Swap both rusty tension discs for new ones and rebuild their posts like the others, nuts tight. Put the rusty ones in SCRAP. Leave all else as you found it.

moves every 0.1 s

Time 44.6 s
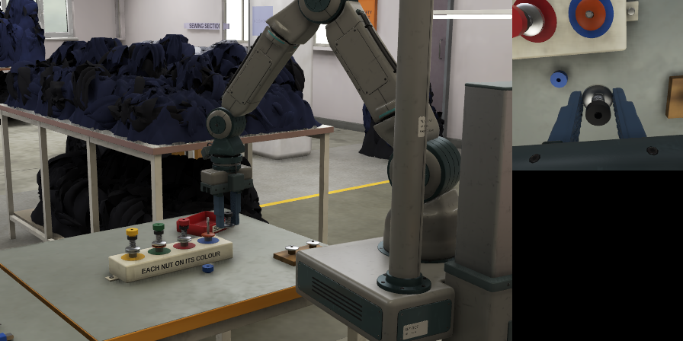C512 R486620643500600500579500561030e537495616

R503532496
R501534498
R500533499
R500529499
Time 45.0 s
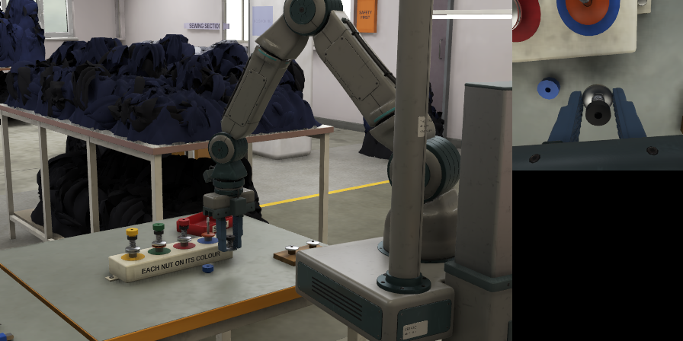C512 R487632642500600500579500561030e530501620

R500525500
R500519500
R500513501
R501506501
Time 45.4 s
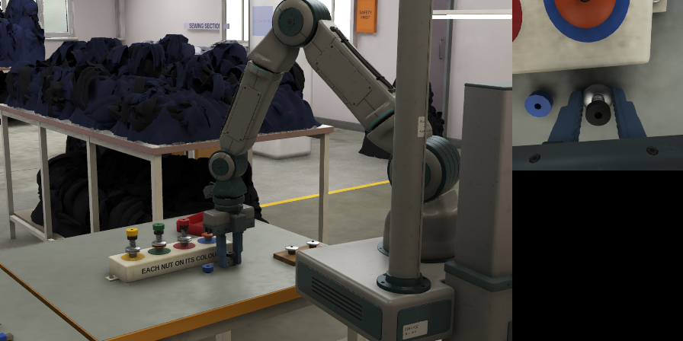C512 R487642642500600500579500561030e525506623

hold
R501501500
hold
hold
R501501500500500500512
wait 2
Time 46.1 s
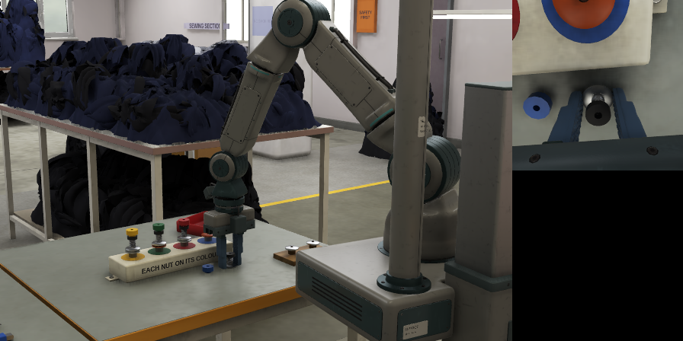C512 R487642642500600500579500561030e525506623

hold
R500501500
hold
R500497500
R500493500
